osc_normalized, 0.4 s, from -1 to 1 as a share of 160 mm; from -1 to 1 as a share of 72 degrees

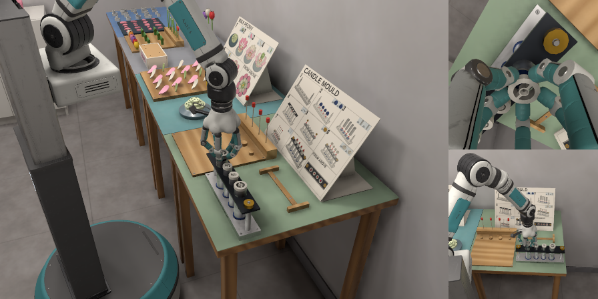R 337 -409 135, 0 0 -100, 89 -46 0, 29, tips 0 -21 146, 22 -7 147, 13 19 146, -14 19 146, -21 -7 147. Camera -177 -1219 799, 45 69 -56, 84 -54 0

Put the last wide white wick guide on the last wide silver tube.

[-0.007, -0.004, -0.064, 0.006, -0.003, 0.007, 0.82, 0.000, 0.000, 0.000, 0.000, 0.000, 0.000, 0.000, 0.000, 0.000, 0.000, 0.000, 0.000, 0.000, 0.000, 0.000]
